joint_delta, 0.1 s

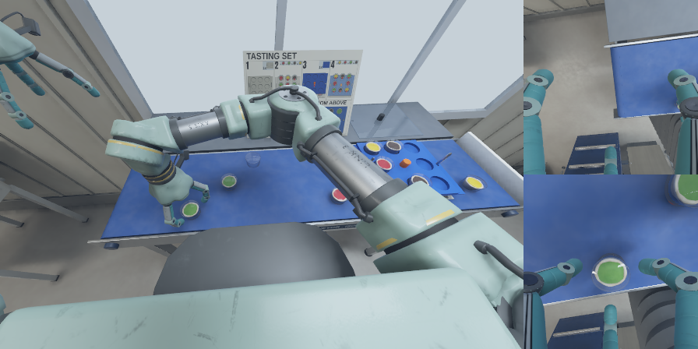R joints 88 -16 -91 92 -127 109 25, 331 190 54, 0 0 -100, -67 -74 0, 77, tips 0 -47 146, 40 23 146, -40 23 146. L joints 125 53 -112 68 -120 130 -100, 520 458 271, 0 0 -100, 39 -92 0, 142, tips 0 82 147, 71 -41 147, -71 -41 147. Torso joints 362. Base. Camera 99 -2 506, 58 -5 -81, -8 -100 0

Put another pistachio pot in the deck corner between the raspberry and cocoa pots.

R493501495501496495502491t500508500i493496500m507496500 B500500500
